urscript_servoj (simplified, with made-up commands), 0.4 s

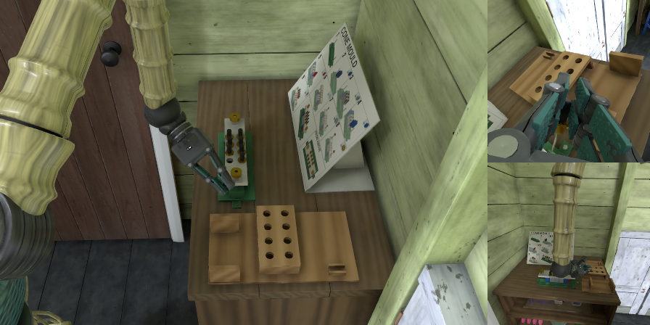R joints 123 -1 3 120 -64 -63 35, 511 -377 968, -33 -80 -51, -62 59 -52, 11. Torso joints 763. Base. Camera -162 -662 1852, 63 22 -74, 33 -94 0
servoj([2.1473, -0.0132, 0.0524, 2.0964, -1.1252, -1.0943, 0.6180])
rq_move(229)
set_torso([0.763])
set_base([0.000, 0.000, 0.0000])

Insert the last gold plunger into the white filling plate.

servoj([2.0554, -0.1931, 0.0605, 2.0619, -1.3814, -1.3182, 0.3912])
rq_move(238)
set_base([0.000, 0.000, 0.0003])
